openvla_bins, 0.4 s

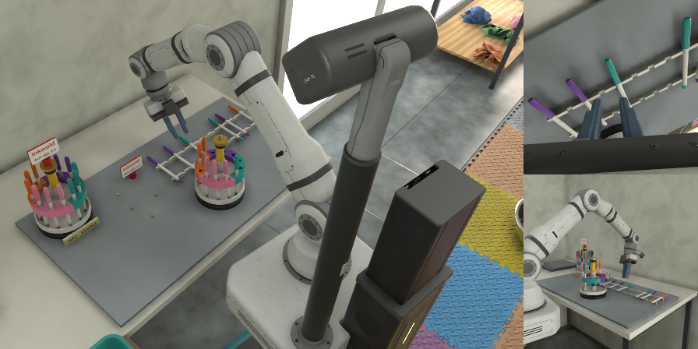R -236 -123 1454, 31 77 56, 84 -50 22, 22. Base. Camera 1033, 6 -71 -70

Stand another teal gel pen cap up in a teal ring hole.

127 122 150 91 91 107 52 128 128 128
